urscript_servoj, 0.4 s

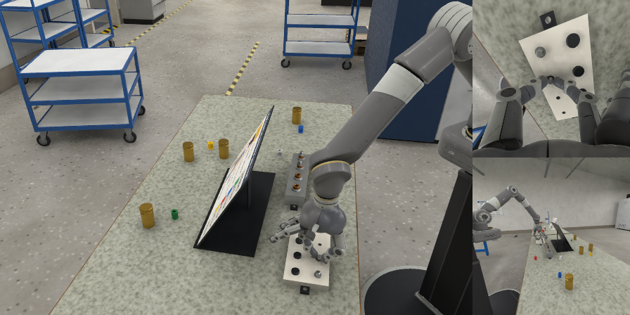R joints -5 45 -10 98 0 44 39, 631 -26 45, 0 0 -100, 47 -88 0, 9, tips 0 -19 176, 30 124 157, 0 13 178, -30 125 157. Torso joints 857. Base. Camera 1185 576 854, -39 -75 -54, -88 47 -2
servoj([-0.0890, 0.7912, -0.1766, 1.7039, 0.0023, 0.7718, 0.6809])
rq_move(241)
set_thumb([0.000, -0.019, 0.176])
set_index([0.030, 0.124, 0.157])
set_middle([0.000, 0.013, 0.178])
set_ring([-0.030, 0.125, 0.157])
set_torso([0.857])
set_base([0.000, 0.000, 0.0000])

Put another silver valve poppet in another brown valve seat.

servoj([-0.0910, 0.7773, -0.1793, 1.7094, -0.0022, 0.7820, 0.6789])
rq_move(255)
set_thumb([0.000, -0.010, 0.173])
set_index([0.030, 0.111, 0.167])
set_middle([0.000, 0.001, 0.173])
set_ring([-0.030, 0.112, 0.167])
set_base([0.000, 0.000, -0.0002])
